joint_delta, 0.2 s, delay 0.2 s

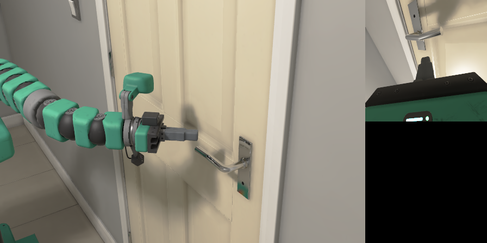R joints -61 25 27 3 79 14 -96, 841 469 1077, 62 78 -3, -78 62 -6, 0. Torso joints 233. Camera 1556 7 1542, -76 46 -45, 53 85 -3

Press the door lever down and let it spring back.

R560555450465695506437501 T502
